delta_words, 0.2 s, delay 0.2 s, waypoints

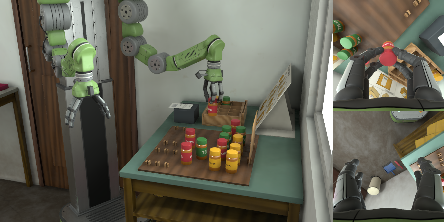R -301 481 1288, 0 100 0, 80 0 60, 126, tips 18 -74 147, 18 74 147, -18 74 147, -18 -74 147. L 205 527 1639, -1 100 0, -37 0 93, 17, tips 19 16 146, 18 -18 146, -18 -18 146, -18 17 146. Base. Camera 1502, -1 33 94, 100 2 0

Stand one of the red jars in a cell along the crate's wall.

R right 0 tipaway 0 L right 65 up 1 away 77 cw 15 close 15t500487495i500519492m500519493r500482493 B500500500
